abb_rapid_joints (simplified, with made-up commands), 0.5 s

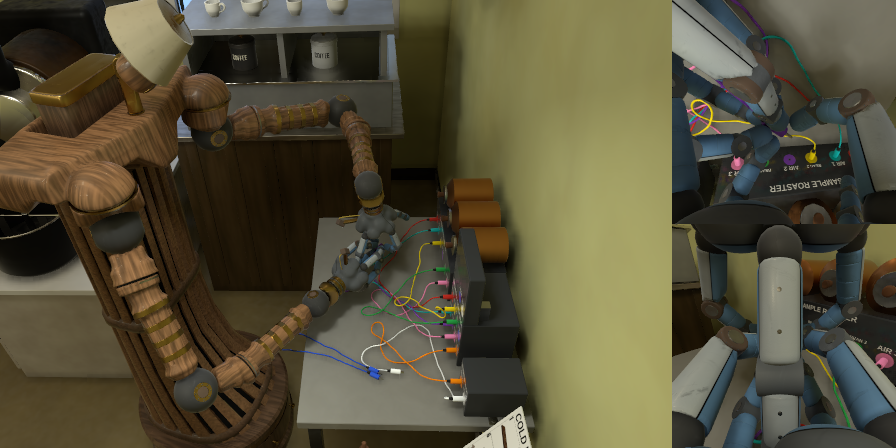R joints 44 40 -104 105 -62 -1 -125, 615 225 131, 41 91 4, 66 -26 -71, 7, tips 0 -16 178, 16 0 178, 0 11 179, -11 0 178. L joints 50 83 -96 117 72 -97 42, 624 251 134, 9 20 -98, -91 41 0, 24, tips 0 22 162, 129 0 170, 0 -21 162, -133 0 168. Torso joints 351. Base. Camera 950 -1029 1328, -27 72 -64, 95 31 -5
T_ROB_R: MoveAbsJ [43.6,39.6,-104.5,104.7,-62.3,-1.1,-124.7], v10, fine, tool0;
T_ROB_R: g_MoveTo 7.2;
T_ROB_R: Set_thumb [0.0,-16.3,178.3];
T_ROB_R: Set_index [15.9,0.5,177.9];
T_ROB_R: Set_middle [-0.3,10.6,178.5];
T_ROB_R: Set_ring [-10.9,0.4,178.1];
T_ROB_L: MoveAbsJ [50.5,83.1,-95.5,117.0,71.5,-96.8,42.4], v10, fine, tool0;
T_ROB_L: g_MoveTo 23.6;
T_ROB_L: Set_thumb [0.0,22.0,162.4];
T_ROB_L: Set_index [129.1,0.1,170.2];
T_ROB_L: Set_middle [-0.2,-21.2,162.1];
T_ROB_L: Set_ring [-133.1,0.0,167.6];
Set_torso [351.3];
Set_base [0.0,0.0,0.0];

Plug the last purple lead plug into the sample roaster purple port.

T_ROB_R: MoveAbsJ [43.5,39.6,-104.5,104.6,-62.4,-1.2,-124.6], v10, fine, tool0;
T_ROB_R: g_MoveTo 0.0;
T_ROB_R: Set_thumb [0.0,-2.2,170.7];
T_ROB_R: Set_index [-3.7,0.3,165.6];
T_ROB_R: Set_middle [0.0,-10.9,164.4];
T_ROB_R: Set_ring [8.1,-0.6,165.1];
T_ROB_L: MoveAbsJ [51.2,83.2,-95.3,116.5,71.6,-96.5,41.1], v20, fine, tool0;
T_ROB_L: g_MoveTo 23.4;
T_ROB_L: Set_thumb [0.0,22.0,163.4];
T_ROB_L: Set_index [150.3,-0.2,153.2];
T_ROB_L: Set_middle [-0.2,-21.2,162.6];
T_ROB_L: Set_ring [-146.9,0.0,157.3];
Set_base [0.2,0.1,0.0];
